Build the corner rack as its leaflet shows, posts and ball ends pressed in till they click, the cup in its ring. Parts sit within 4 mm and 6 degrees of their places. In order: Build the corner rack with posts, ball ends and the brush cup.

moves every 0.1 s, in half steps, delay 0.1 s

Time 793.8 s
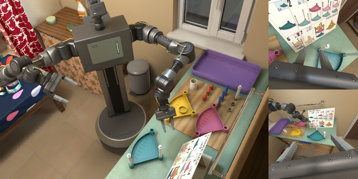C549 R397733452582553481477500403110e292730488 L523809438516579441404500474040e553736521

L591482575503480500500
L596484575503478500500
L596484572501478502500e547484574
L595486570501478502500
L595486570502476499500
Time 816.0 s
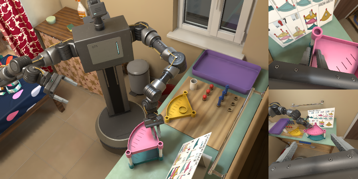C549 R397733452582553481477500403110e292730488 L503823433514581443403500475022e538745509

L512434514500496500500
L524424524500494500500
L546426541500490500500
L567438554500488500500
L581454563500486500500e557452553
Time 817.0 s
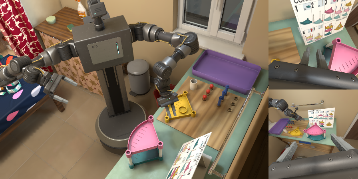C549 R397733452582553481477500403110e292730488 L529799455525581446409500458022e558724528

L592502570500480500500e551504574
L592506570500480500500e546508573
L591508568502480499500e541510573
L591510568502478499519e539512577
L591514568499478498500
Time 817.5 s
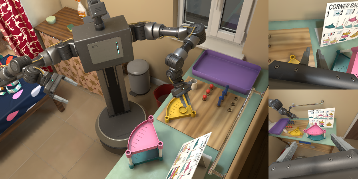C549 R397733452582553481477500403110e292730488 L553799473534581451418500443022e570724547

L591518568499478498500
L589522568500480500500
L590526566500480500500
L590528566502480499500
L590530566500480497500e515526575
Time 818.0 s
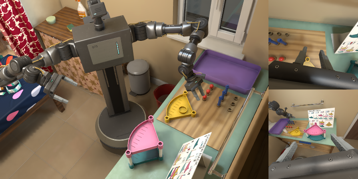C549 R397733452582553481477500403110e292730488 L576804490542580458430499429041e579731568

L588532563499482498500e511520572
L588538563499482498500e509526569
L586544560500484500500e504530565
L584550558500484500500e503528557
L577558551499486498500e499524544
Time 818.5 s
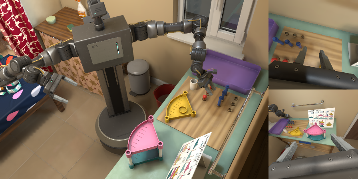C549 R397733452582553481477500403110e292730488 L599814507549580466443500418041e581738586

L570566544499488498500
L551566528500492500500
L531560513500494500500
L513542501
L503526498
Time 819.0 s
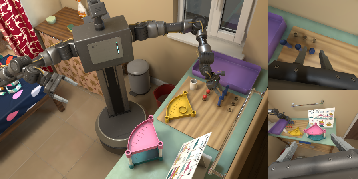C549 R397733452582553481477500403110e292730488 L615830516552580471451500413041e581743591

hold
hold
hold
L500500500
hold
L502510499
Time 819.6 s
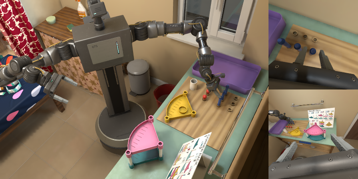C549 R397733452582553481477500403110e292730488 L616833516553580471451500413041e581744590

L503524498
L505542497
L507558493
L509562491
L508554494499502498500
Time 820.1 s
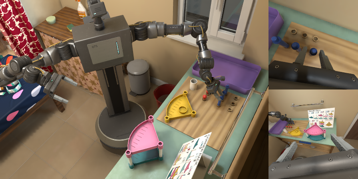C549 R397733452582553481477500403110e292730488 L617841515553580471451500413041e581747586

L505542497
L503528498
L502516499
hold
hold
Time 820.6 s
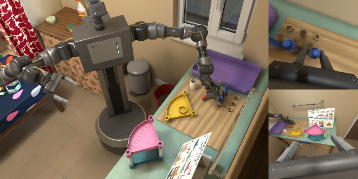C549 R397733452582553481477500403110e292730488 L618851514553579470451500413041e581751581

hold
L500500500498500501460
hold
hold
hold
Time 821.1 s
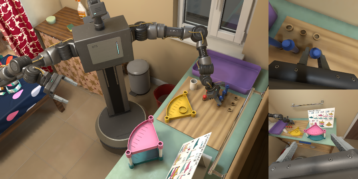C549 R397733452582553481477500403110e292730488 L618851514552580470451499413020e581751581

hold
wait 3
L500478500
L497454500
L487430492500502500500
L472420481502506499500
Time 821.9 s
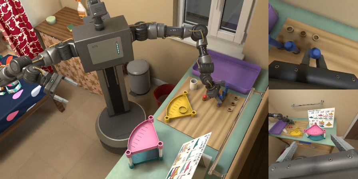C549 R397733452582553481477500403110e292730488 L618845514552580469450499413018e581748585

L452418466502510499500
L434424451500512500500
L422434444501514502500
L417440441501516502500
L416444439502516499500
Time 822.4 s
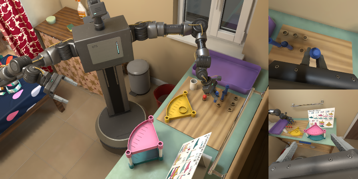C549 R397733452582553481477500403110e292730488 L605827504550579465443499418018e581743584

L412446437500518500500e494470439
L411450435500518500500
L409452436500520500500
L408454435500522500500
L408458435501522502500
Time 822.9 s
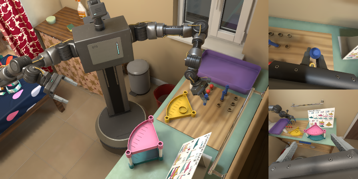C549 R397733452582553481477500403110e292730488 L583814488544579457430500428018e579737569

L407460436501522502500
L407460436500522500500
L408462438502522499500e467470425
L405462434500524500500e463466426
L405464434500524500500e461470430
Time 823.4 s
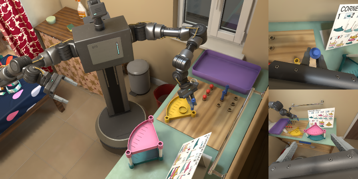C549 R397733452582553481477500403110e292730488 L559803472534580450418500443018e573730551

L405466434500524500500e459476434
L405468434500524500500e455476436
L407470436500524500500e453478440
L405470434498524501500e453484443
L401472435498524501500e447482442
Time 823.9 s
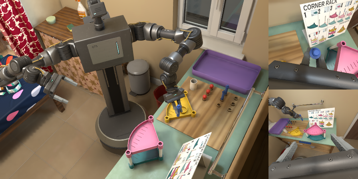C549 R397733452582553481477500403110e292730488 L534795455523580444407501462018e562723533

L402476437500524500500
L404478435500524500500
L404482435500522500500
L403484434498522501500
L404486435498522501500
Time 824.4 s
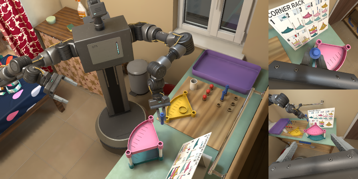C549 R397733452582553481477500403110e292730488 L509789438511580441402500482018e546720518

L404490435500520500500
L401496435500518500500
L401502435498518501500e416504453
L401510435497518500500
L405518434497516500500
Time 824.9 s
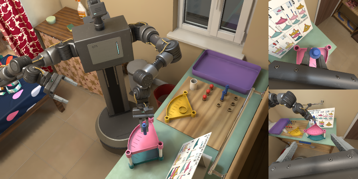C549 R397733452582553481477500403110e292730488 L484787421500580440400500500018e526721505

L412534440498514501500
L418548445498514501500
L440556459500510500500
L466556475499506498500
L486544490
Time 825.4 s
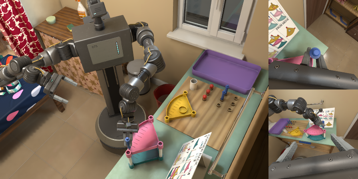C549 R397733452582553481477500403110e292730488 L462797406493580440401500513018e504729496

L499526498
L503512500
hold
hold
hold
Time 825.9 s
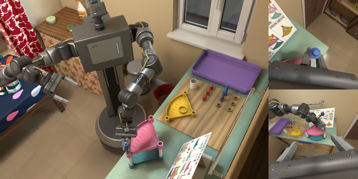C549 R397733452582553481477500403110e292730488 L460803405492580440401501514018e501734495

L501504502
L502512503501500502500
L502520503
L503526500
L502528499
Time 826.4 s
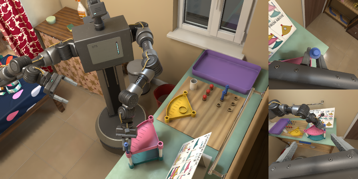C549 R397733452582553481477500403110e292730488 L460806405492580440401500514018e502735495

L500526500
L498520501
L500520503
L500522500
L500524500
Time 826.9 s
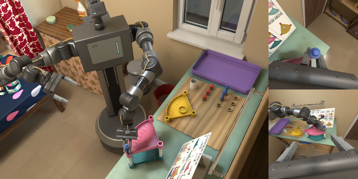C549 R397733452582553481477500403110e292730488 L460810405492579439401500514018e502739494

hold
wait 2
L500512500
L500502500503500500522
L500500500
hold
